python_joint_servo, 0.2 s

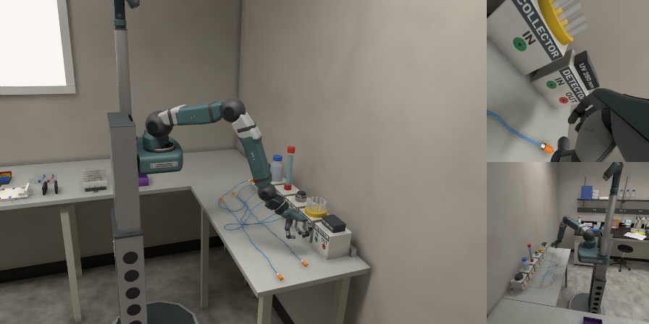R joints 40 67 92 -28 -31, 545 -412 85, -1 -40 -92, 96 -27 11, 15, tips 17 26 106, 17 68 107, 7 44 74. Torso joints 859. Camera -189 -1581 897, 35 87 -34, 93 -36 4
arm.servo_j([0.697, 1.176, 1.608, -0.484, -0.538])
arm.gripper.move(0.015)
arm.move_thumb(0.017, 0.026, 0.106)
arm.move_index(0.017, 0.068, 0.107)
arm.move_middle(0.007, 0.044, 0.074)
torso.move(0.859)

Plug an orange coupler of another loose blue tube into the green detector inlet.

arm.servo_j([0.732, 1.296, 1.474, -0.523, -0.811])
arm.move_thumb(0.017, 0.025, 0.107)
